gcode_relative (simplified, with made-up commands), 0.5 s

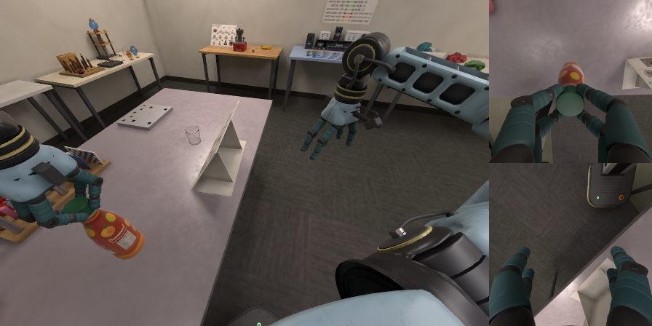R 373 -414 1115, 0 0 -100, 0 100 0, 112, tips 19 -66 131, 19 66 131, -19 66 131, -19 -66 131. L 417 167 1135, 1 0 -100, 74 -67 1, 16, tips 20 15 130, 19 -17 130, -19 -13 129, -19 12 129. Base. Camera 127 -36 1425, 64 -31 -71, -43 -90 0

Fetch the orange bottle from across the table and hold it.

T2 G91 G1 X-20.7 Y9.3 Z6.0 A0.0 B0.0 C0.0 S1.1
T2 M100 (index) 1.0 0.2 -0.1
T2 M100 (middle) 1.0 0.1 0.7
T2 M100 (ring) 1.0 0.6 0.0
